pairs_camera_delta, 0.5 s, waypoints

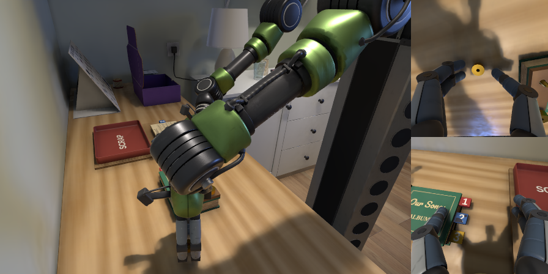R -104 47 693, -70 70 -14, -59 -47 66, 120, tips 0 -69 145, 12 68 147, -12 68 147. L -33 201 473, -1 91 41, -9 -41 91, 46, tips 0 31 145, 12 -33 146, -12 -33 146. Base. Camera 423, 2 -88 -47

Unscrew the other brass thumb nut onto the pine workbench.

R: position x=+2 y=+7 z=+7 rotation rx=+2.8 ry=-0.4 rz=+0.8 grip=-3 thumb thumb_x=+0 thumb_y=+4 thumb_z=+1 index index_x=+0 index_y=+0 index_z=+0 middle middle_x=+0 middle_y=+0 middle_z=+0 | L: position x=-1 y=-30 z=-17 rotation rx=-1.3 ry=+44.3 rz=+23.9 grip=+3 thumb thumb_x=+0 thumb_y=+3 thumb_z=+0 index index_x=+0 index_y=+0 index_z=+0 middle middle_x=+0 middle_y=-1 middle_z=+0 | base forward=+0 left=+0 turn_left=+0.0
